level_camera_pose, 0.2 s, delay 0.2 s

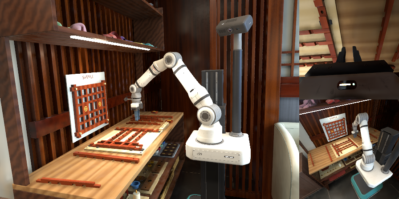R -110 383 1572, 0 100 -1, 32 1 95, 22. Base. Camera 455, -1 15 99, 100 5 0
R472596643500600499532501595022 B500500500

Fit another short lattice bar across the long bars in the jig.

R479596668500600500532500595022
